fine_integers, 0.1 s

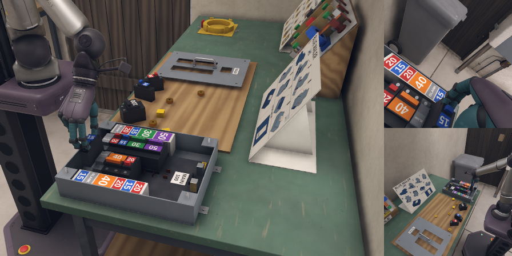R 399 -276 133, 1 5 -100, 1 -100 -5, 36, tips 15 21 124, 24 72 125, 7 72 125, -10 43 56, -22 42 51. Base. Camera 844 -919 672, -21 80 -56, 96 26 1
39937,-27611,13309,-30962,-110,-151,3610,1531,2101,12392,2363,7208,12544,676,7215,12506,-1026,4258,5623,-2212,4189,5105,0,0,0

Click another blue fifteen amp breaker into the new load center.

40166,-27599,10355,-30646,-105,-88,2131,1758,4863,11542,2198,5722,12199,575,5814,12035,-1036,4281,5611,-2174,4194,5109,1,20,-1
